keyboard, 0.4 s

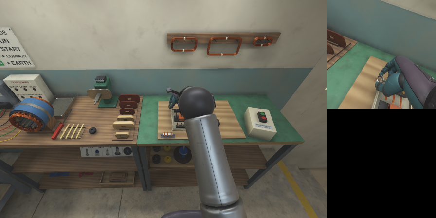R 45 649 712, -37 93 0, -1 0 100, 8, tips 15 31 124, 15 63 125, 7 45 63, -10 42 56, -22 42 51. Camera 730, 0 69 72, 100 0 0

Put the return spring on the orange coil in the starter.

> d50 r23 s43 x8
